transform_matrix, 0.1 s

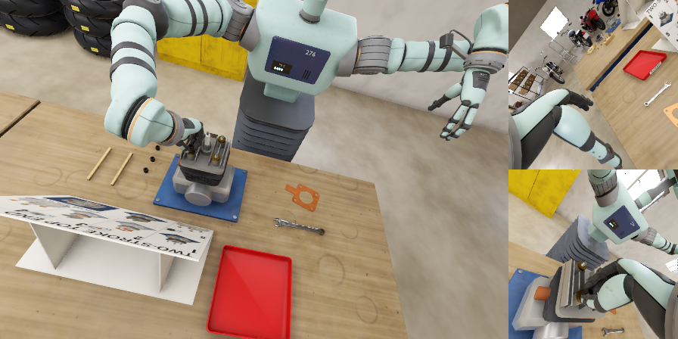R 516 -225 229, -8 6 -100, -86 51 10, 6, tips 13 30 105, 20 49 105, 6 47 106. L 392 330 396, 0 0 -100, -100 0 0, 81, tips 13 10 103, 18 -89 104, 3 -90 105. Base. Camera 868 -106 665, -60 8 -79, -14 97 20
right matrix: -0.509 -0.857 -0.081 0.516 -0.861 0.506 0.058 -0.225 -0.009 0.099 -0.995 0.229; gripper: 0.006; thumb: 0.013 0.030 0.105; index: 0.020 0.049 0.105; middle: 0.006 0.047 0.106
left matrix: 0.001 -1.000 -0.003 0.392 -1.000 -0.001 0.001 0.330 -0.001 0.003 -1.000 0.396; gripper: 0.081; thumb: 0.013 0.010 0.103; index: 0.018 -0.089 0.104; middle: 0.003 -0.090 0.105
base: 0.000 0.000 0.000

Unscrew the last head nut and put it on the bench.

right matrix: -0.054 -0.996 -0.064 0.515 -0.999 0.054 0.003 -0.224 0.000 0.064 -0.998 0.230; gripper: 0.000; thumb: 0.014 0.041 0.101; index: 0.019 0.045 0.104; middle: 0.005 0.041 0.103
left matrix: 0.000 -1.000 -0.002 0.392 -1.000 0.000 -0.001 0.329 0.001 0.002 -1.000 0.397
